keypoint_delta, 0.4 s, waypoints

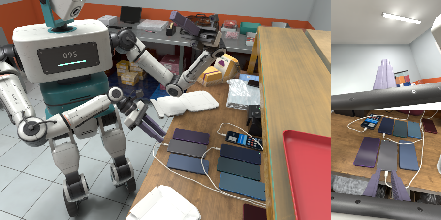R -9 638 706, 72 67 -18, -24 0 -97, 30. L 31 153 684, -64 -54 -54, -69 11 72, 0. Camera 1452, 1 58 82, 100 -1 0

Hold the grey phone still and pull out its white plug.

R500500500 L472508470546500452550510458
